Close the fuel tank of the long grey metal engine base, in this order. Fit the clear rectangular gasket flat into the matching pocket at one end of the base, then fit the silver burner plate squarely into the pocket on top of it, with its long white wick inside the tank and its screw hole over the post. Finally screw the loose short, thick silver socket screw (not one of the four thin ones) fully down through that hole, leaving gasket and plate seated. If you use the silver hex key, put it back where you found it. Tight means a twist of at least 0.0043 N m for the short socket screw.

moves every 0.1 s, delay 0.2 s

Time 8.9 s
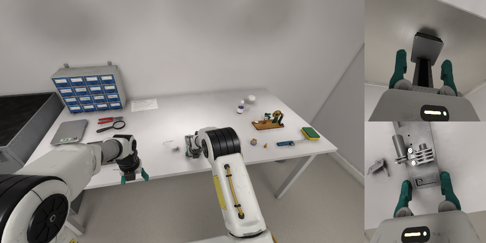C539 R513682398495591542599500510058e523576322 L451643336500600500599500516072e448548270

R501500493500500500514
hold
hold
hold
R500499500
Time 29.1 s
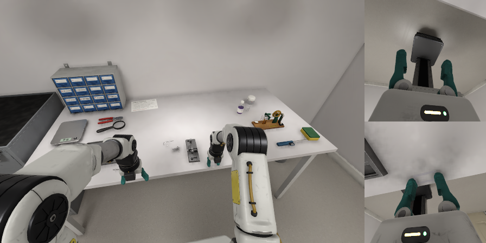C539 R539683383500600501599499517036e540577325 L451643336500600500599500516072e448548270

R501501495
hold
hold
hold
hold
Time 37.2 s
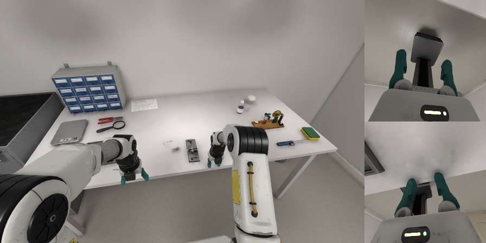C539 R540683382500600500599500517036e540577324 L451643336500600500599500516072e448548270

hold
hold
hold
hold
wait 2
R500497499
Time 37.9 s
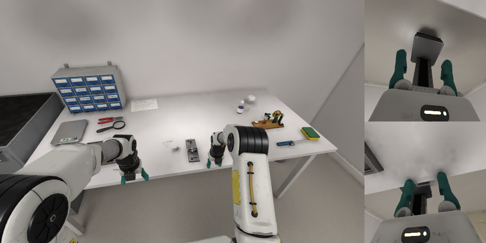C539 R540683381500600500599500517047e540577324 L451642336500600500599500516072e448548270

R500495497
R500495494
R501497491
R502498490500501500500
R502499490
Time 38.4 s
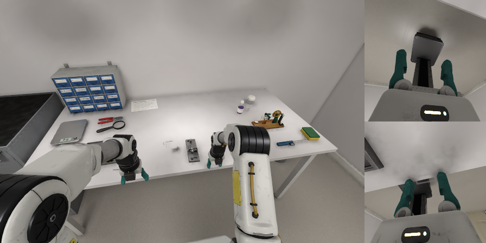C539 R540682379500600500599500517047e540575323 L451642336500600500599500516072e448548270

hold
R500499497
hold
hold
hold
R500501499
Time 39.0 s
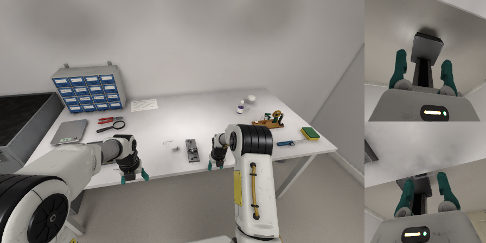C539 R541682377500600500599500516047e540574322 L451643336500600500599500516072e448548270

R500503499500501500500
R500503500
R499502500
R499501499
hold
hold
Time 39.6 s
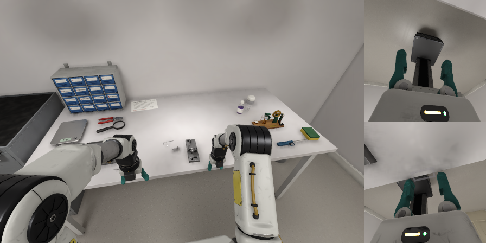C539 R540684377500600500599500515047e540575323 L451643336500600500599500516072e448548270

hold
R500499499501500500491
hold
hold
hold
hold
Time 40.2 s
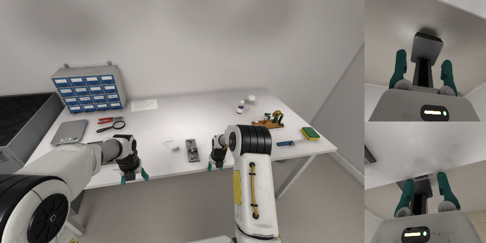C539 R540684377500600500599500515038e540574323 L451643336500600500599500516072e448548270

hold
hold
hold
hold
hold
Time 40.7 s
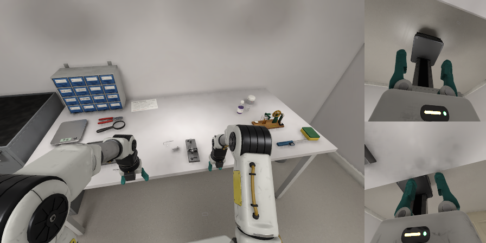C539 R540684377500600500599500515038e540574323 L451643336500600500599500516072e448548270

hold
hold
hold
hold
R500499497500501500508
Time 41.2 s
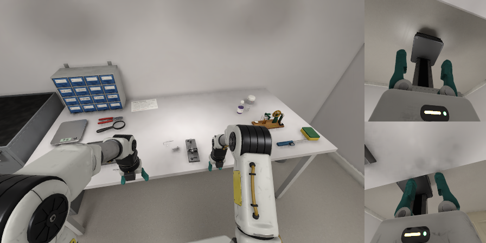C539 R540684377500600500599500515038e540574323 L451643336500600500599500516072e448548270

R500498486
R499496473500501500500
R499494466500501500500
R499494466500502500500
R499495466
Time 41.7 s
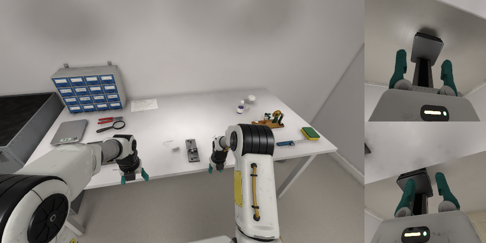C539 R540683370500600500599500514046e540569318 L451643336500600500599500516072e448548270

R499496468499502500500
R499497479
hold
R500499498
hold
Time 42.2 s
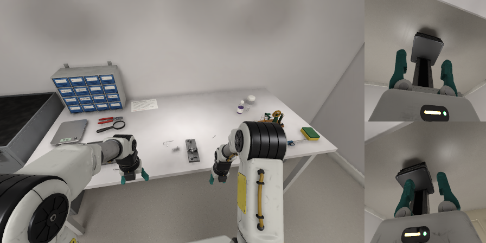C539 R540681356500600500599500511046e539563313 L451642337500600500599500516072e448548270

hold
R500500499 L500500498
R500502499 L500502499
R499506499e501507501 L500505499e500506500
R499509500e500511499 L500509499e500511499
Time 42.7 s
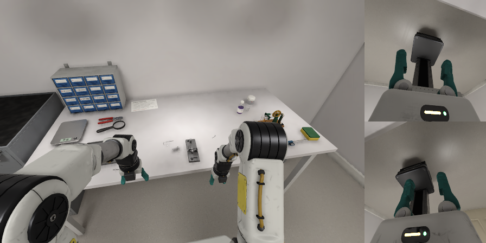C539 R540681356500600500599500511046e539564313 L451643336500600500599500516072e448548271

R500512499e500514499 L500513499e500515499
R500515499e500516500 L499515499e500517500
R500519499e500520500 L499519499e500520500
R500521500e500522501 L500521499e500522501
R500524499e500524502 L500524499e500522502
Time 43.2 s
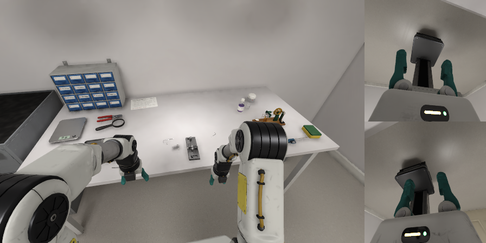C539 R540682356500600500599500511046e539565313 L451643336500600500599500516072e448549270

R500526499e500525504 L500526499e500522503
R500524499e500524502 L500524499e500522503
R500520500e500522500 L500521499e500522501
R500520500e500522500 L500521499e500522500
R500521499e500522500 L500521499e500522501
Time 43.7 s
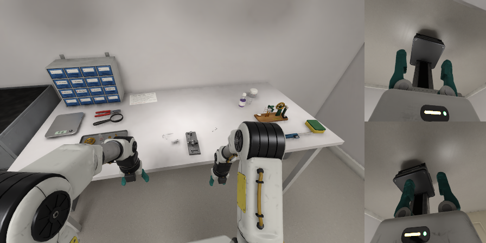C539 R540683356500600500599500511046e540566314 L451644336500600500599500516072e448550271

R500521499e500522501 L500521499e500522501
R500519499e500521500 L499520499e500521500
R500520500e500521500 L499521499e500521501
R499520500e500521500 L500520499e500521500
R499521499e500522501 L500521499e500522501
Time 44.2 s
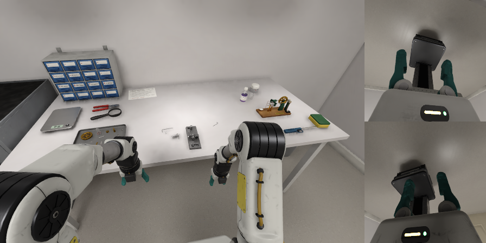C539 R540683356500600500599500511046e540566314 L451644336500600500599500516072e448549271

R500520499e500521500 L500520499e500522500
R500520499e500521500 L500520499e500522500
R500521499e500522501 L500521499e500522501
R500521499e500522501 L500521500e500521501
R500520500e500521500 L500520500e500521501
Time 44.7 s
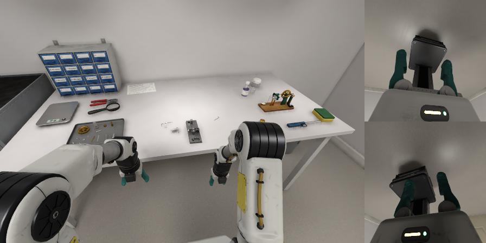C539 R540683356500600500599500511046e540566314 L451644336500600500599500516072e448549271

R500520500e500521500 L500520499e500521500
R500519499e500521500 L499520499e500521500
R500519499e500521500 L499520499e500521500
R500519500e500521500 L500519499e500521500
R500520500e500521500 L500519499e500521500
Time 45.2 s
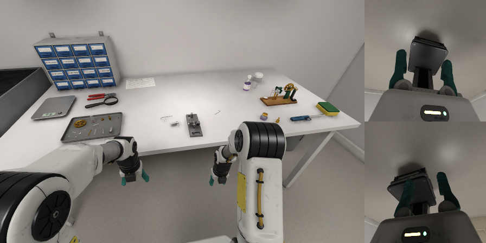C539 R540683356500600500599500511046e540566314 L451644336500600500599500516072e448549271

R500521499e500522501 L500521499e500521501
R500521499e500521501 L500521500e500521501
R500520499e500521500 L500520500e500521501
R500518500e500520499 L500519499e500521500
R499519500e500521500 L500520499e500521500
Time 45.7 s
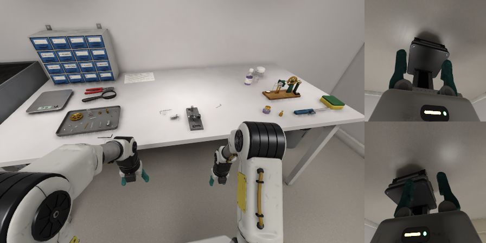C539 R540683356500600500599500511046e540566314 L451644337500600500599500516072e448550271

R499521500e499522501 L500521499e500521501
R500520499e499521500 L500520499e500521500
R500519499e500521499 L500520499e500521500
R500520499e500522500 L500521499e500522501
R500520500e500522500 L499520500e500521500
